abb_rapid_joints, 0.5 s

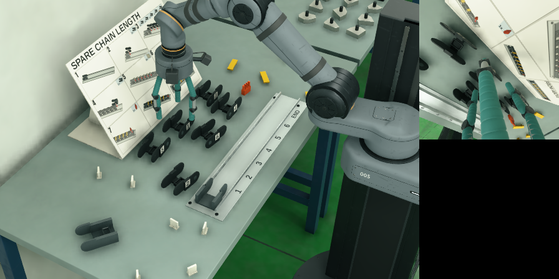R joints 80 8 43 80 -18 66 -102, 105 -591 66, 0 0 -100, -6 -100 0, 89. Torso joints 717. Base. Camera 1333 216 1272, -65 -37 -67, -49 87 0
MoveAbsJ [80.2,7.6,43.2,80.2,-17.9,66.2,-102.4], vmax, fine, tool0;
g_MoveTo 89.0;
Set_torso [717.4];
Set_base [0.0,0.0,0.0];

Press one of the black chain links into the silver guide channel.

MoveAbsJ [79.2,8.6,47.2,82.1,-16.2,59.0,-99.4], vmax, fine, tool0;
